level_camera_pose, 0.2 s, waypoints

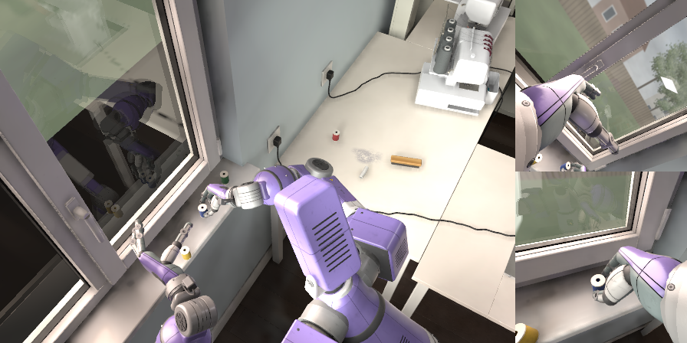R -229 1304 804, -54 81 -23, -40 0 92, 12, tips 15 29 124, 15 67 125, 6 45 63, -10 43 56. L -256 935 534, 8 -2 100, 100 -4 -8, 96, tips 15 12 123, 21 -106 124, 4 -106 125, -13 -107 122. Camera 1557, -4 81 59, 100 4 0
R443826451446581477460500592012t500500500i500500500m500500500r500500500 L436734384508498600600496492096t500500500i500500500m500500500r500500500

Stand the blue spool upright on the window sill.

R441828449446581477460500592000t501510498i502491497 L436734384508497600600496492096
